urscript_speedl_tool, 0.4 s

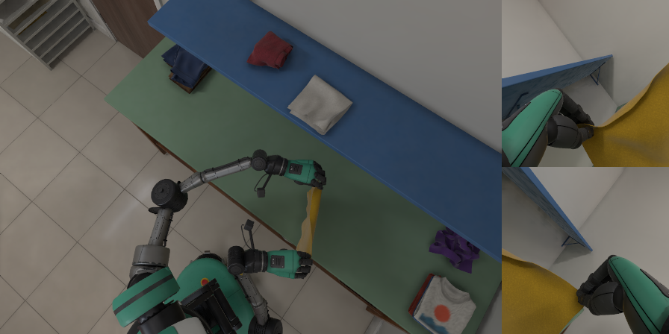R 168 928 -27, 72 69 -3, 69 -72 -3, 0, tips 13 42 124, 20 48 125, 4 47 125, -13 46 121, -28 49 109. L 225 944 200, 69 70 -20, -67 72 18, 0, tips 14 -41 125, 20 -50 125, 4 -50 127, -13 -47 122, -28 -49 109. Base. Camera 1219, 0 96 27, 100 0 0

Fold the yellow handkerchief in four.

speedl(in_tool([0.000, 0.000, 0.000, 0.00, 0.00, 0.00]), a=5) # right
rq_move(255) # right
set_thumb([0.000, 0.000, 0.000]) # right
set_index([0.000, 0.000, 0.000]) # right
set_middle([0.000, 0.000, 0.000]) # right
set_ring([0.000, 0.000, 0.000]) # right
set_little([0.000, 0.000, 0.000]) # right
speedl(in_tool([0.000, 0.000, 0.000, 0.00, 0.00, 0.00]), a=5) # left
rq_move(255) # left
set_thumb([0.000, 0.000, 0.000]) # left
set_index([0.000, 0.000, 0.000]) # left
set_middle([0.000, 0.000, 0.000]) # left
set_ring([0.000, 0.000, 0.000]) # left
set_little([0.000, 0.000, 0.000]) # left
set_base([-0.012, 0.253, -0.365])
